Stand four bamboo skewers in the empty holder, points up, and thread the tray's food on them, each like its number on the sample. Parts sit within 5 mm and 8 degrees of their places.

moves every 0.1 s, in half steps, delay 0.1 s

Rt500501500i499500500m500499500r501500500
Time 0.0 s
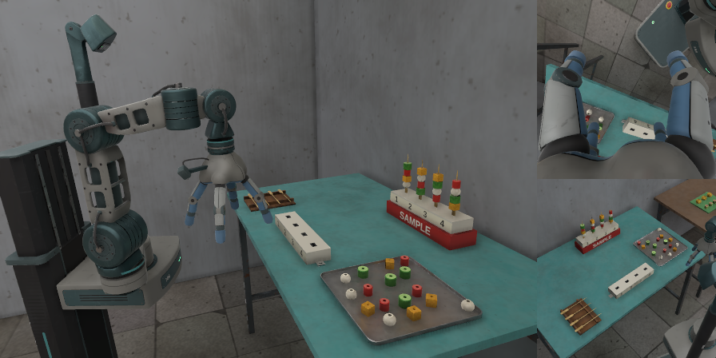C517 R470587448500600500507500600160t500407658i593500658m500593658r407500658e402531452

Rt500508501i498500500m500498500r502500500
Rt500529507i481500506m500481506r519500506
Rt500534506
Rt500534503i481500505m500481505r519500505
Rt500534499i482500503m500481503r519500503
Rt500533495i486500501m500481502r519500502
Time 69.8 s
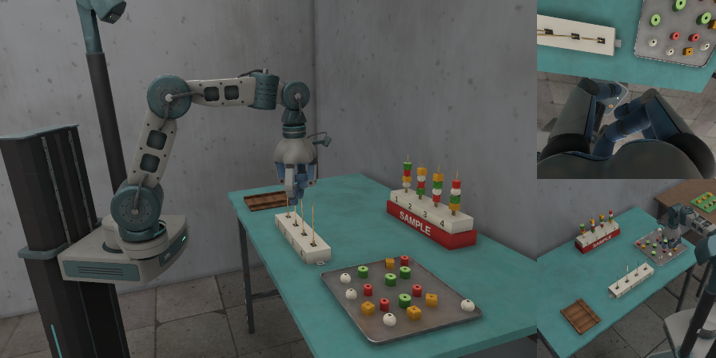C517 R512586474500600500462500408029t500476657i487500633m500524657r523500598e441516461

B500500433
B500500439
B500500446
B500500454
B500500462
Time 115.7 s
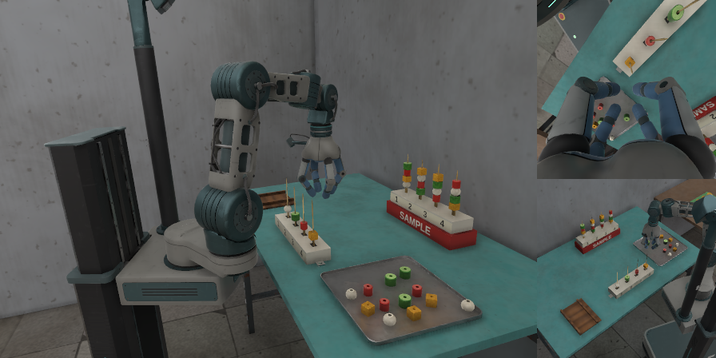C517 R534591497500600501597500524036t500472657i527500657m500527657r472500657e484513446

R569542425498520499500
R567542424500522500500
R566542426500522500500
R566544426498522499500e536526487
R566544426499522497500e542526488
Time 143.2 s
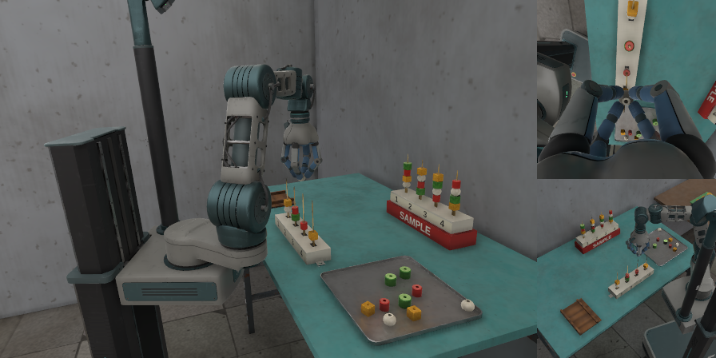C517 R520585525500600500591500459019t500481656i519500656m500519657r480500656e489514461

hold
hold
hold
R501500498
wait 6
R500516500501500498500
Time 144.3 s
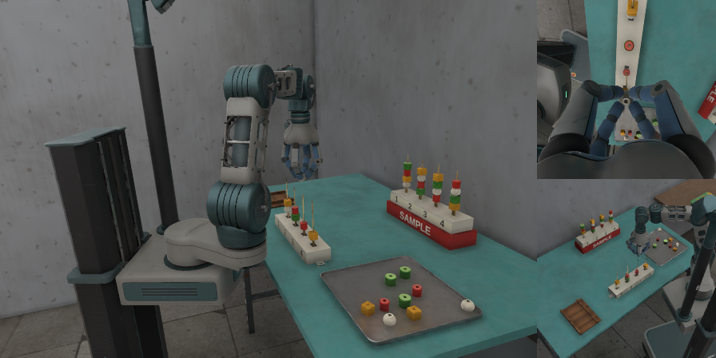C517 R520585525500600500591500459019t500481656i519500656m500519657r480500657e489514461

R499532497
R499540497
R500542500
R499544502
R500548500
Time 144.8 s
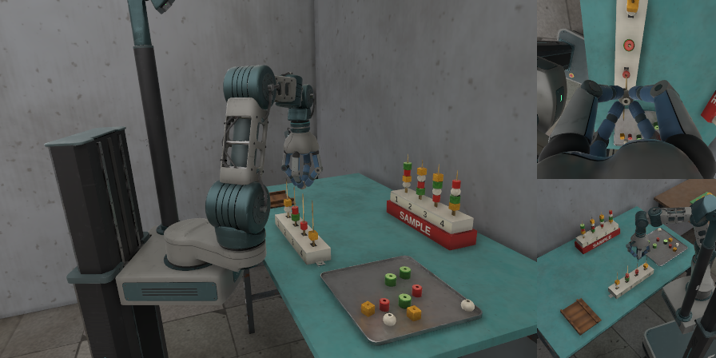C517 R520592525500600500591500459019t500481656i519500656m500519657r480500657e488515461

R500560500
R500574500i496499498r505499498
R499582502
R499576502t500503499i495499498m499495498r506499498
R499558502t500504498i494499497m499494497r506499497
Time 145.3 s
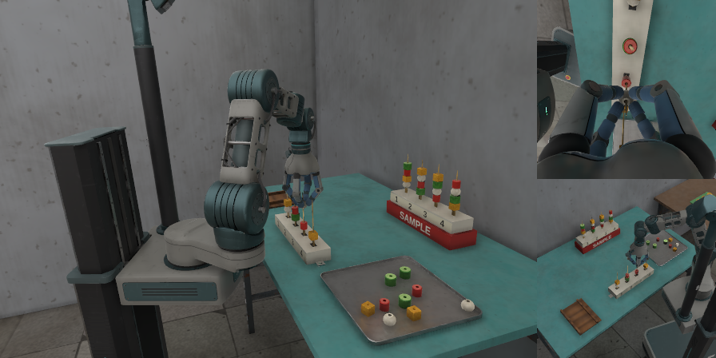C517 R520610525500600500591500459019t500480656i518500656m500519657r481500656e490517465

R500540500i494499497m499493497r507499497
R498520499t500503499i495499498m499495498r505499498
Ri497499499m499496499r504499499
Ri497499499
Rm499496498r504499498
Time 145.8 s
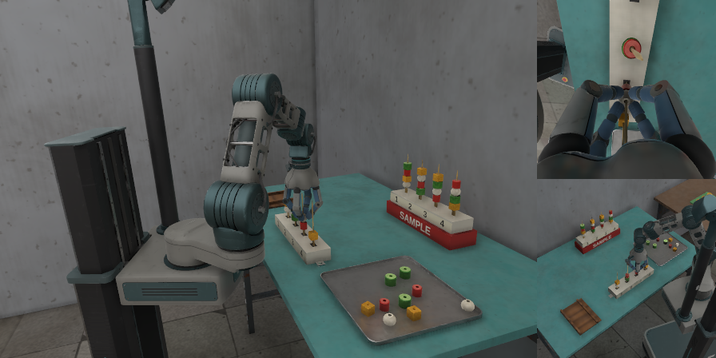C517 R520619525500600500591500459019t500481657i518500656m500519657r481500657e492519469

Rt500502499m499497498r503499498
R501502498t500501500i499500500m500499500r501500500
Rt500499500i501500500m500501500r499500500
R500502500t500497500i503500500m500503500r497500500
R500498500t500495500i505500500m500505500r495500500
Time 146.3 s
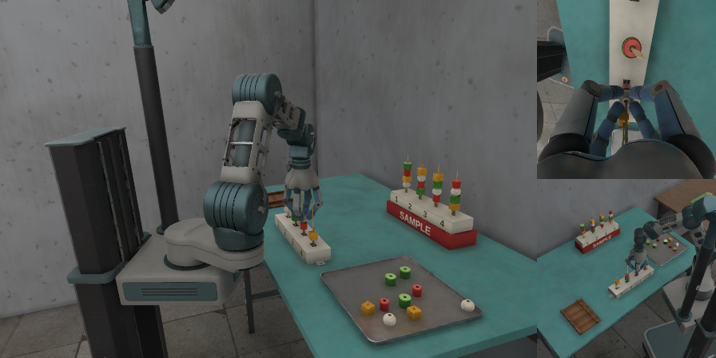C517 R520620525500600500591500459021t500480657i519500657m500519657r480500657e492519468

R500480500t500490500i510500500m500510500r490500500
R500456500i509500501
R500428500
R502406501
R505396494
